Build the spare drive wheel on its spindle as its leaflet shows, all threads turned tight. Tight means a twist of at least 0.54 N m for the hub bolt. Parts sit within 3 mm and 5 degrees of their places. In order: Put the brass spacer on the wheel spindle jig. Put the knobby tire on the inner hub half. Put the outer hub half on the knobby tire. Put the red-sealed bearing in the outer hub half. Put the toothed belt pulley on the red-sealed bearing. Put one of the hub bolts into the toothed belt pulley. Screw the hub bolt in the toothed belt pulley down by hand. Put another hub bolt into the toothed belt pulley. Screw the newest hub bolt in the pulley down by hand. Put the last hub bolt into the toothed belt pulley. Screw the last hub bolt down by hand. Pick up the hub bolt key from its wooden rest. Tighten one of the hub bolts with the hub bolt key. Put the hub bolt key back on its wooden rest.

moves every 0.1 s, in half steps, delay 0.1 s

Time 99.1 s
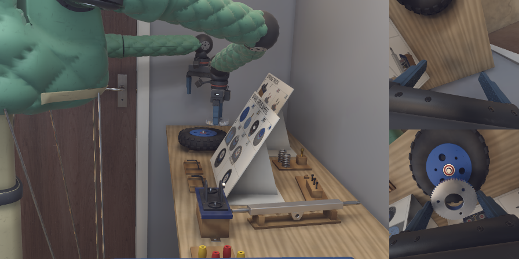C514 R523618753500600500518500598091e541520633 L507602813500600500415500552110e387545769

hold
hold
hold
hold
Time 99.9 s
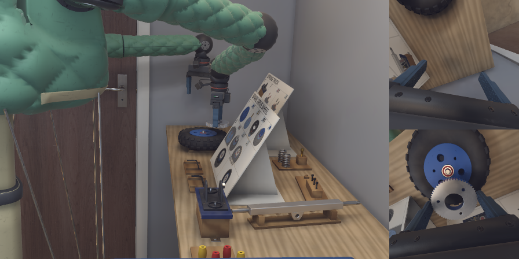C514 R523618753499600500518500598091e542520633 L507602813500600500414500552110e387545769

hold
hold
R476500500
R455504504
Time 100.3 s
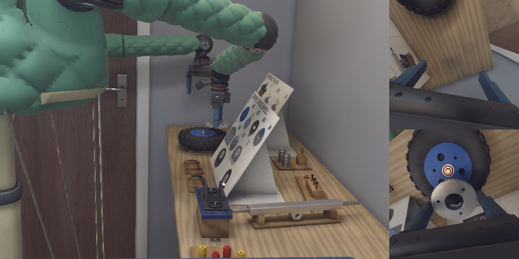C514 R521619753499600500519500598091e541520633 L508602812500600500414500552110e387545769

R443506505
R445508506
R459516504501498498500
R479520502
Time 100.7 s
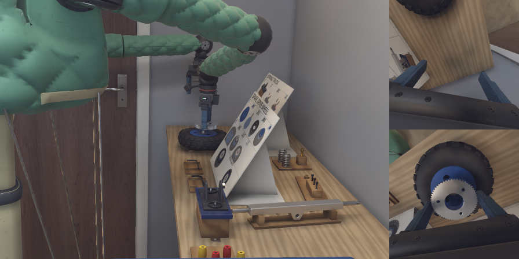C514 R510622755500600500518500598091e537523637 L507602812500600500415500552110e387545769

R492512499500500500500
hold
hold
hold
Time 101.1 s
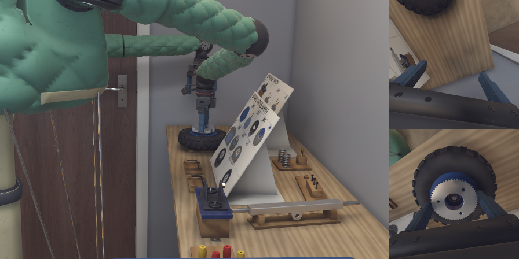C514 R510624755500600500518500598091e536524637 L508602812500600500415500552110e387545769

hold
hold
R499500497
R500504496e479512517
R500506496
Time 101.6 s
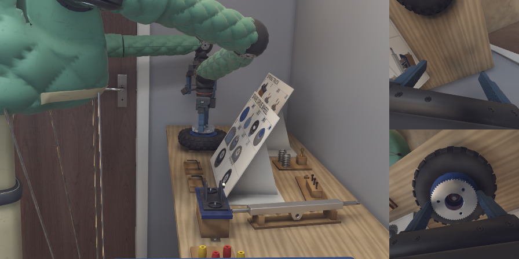C514 R509625755500600500518500598091e536524638 L507602812500600500414500552110e387545769

R499504497
R499504497
R500502496
R500500496
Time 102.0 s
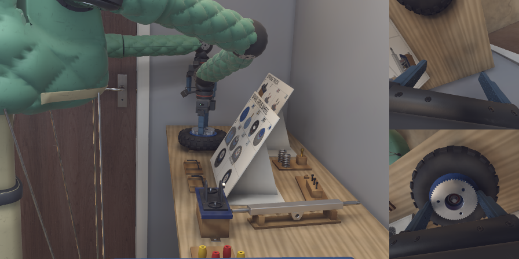C514 R509627755500600500518500598091e535525638 L508602812500600500415500552110e387545769

hold
hold
R499502497500500500510
R499502497500500500509
hold
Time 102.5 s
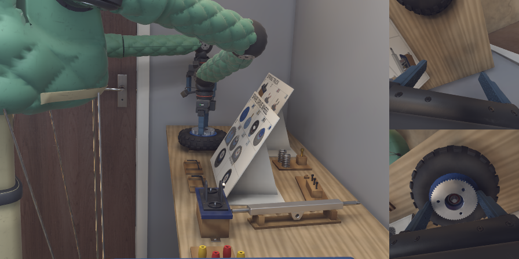C514 R509627755500600500518500598091e535525638 L507602812500600500414500552110e387545769

hold
hold
R500494496
hold
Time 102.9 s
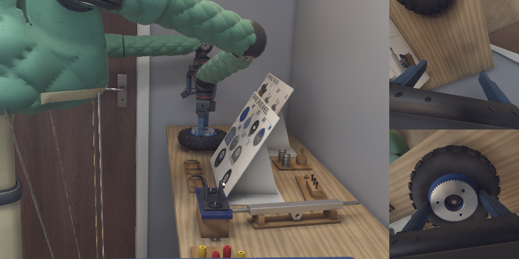C514 R509628755500600500518500598100e535526638 L508602813500600500414500552110e387545769

hold
hold
R502472496
R502446495500498500460
